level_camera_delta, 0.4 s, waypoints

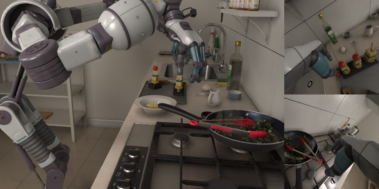R 148 210 845, -2 100 -2, 39 -1 -92, 76, tips 21 10 153, 30 106 155, 5 106 155. L 241 330 1632, -1 100 -9, -99 0 16, 21, tips 22 -29 153, 23 -87 155, 9 -54 93. Base. Camera 480, 0 32 95, 100 0 0

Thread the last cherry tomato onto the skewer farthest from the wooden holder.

R500501500500500500501t500500500i500501500m500499500 L503544521501498500499t500499500i500500500m500500500 B500500500
